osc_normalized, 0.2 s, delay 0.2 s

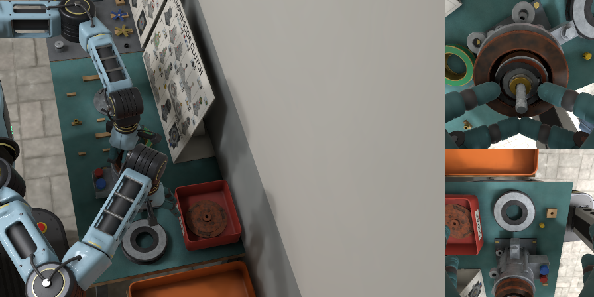R 369 -315 237, 0 0 -100, -100 9 0, 112, tips 19 -76 125, 19 77 125, -19 76 125, -19 -77 125. L 386 -100 163, 0 0 -100, -57 -82 0, 31, tips 19 23 109, 19 -25 110, -19 -6 107, -19 5 107. Base. Camera 135 -960 1553, 30 48 -82, 93 -35 13

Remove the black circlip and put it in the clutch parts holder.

[0.000, 0.000, 0.000, 0.000, 0.000, 0.000, -1.00, 0.000, 0.000, 0.000, 0.000, 0.000, 0.000, 0.000, 0.000, 0.000, 0.000, 0.000, 0.000, -0.002, 0.003, 0.009, 0.000, 0.000, 0.000, 0.71, 0.000, -0.006, 0.000, 0.000, 0.006, -0.006, 0.000, 0.007, -0.006, 0.000, -0.007, -0.007, 0.000, 0.000, 0.000]
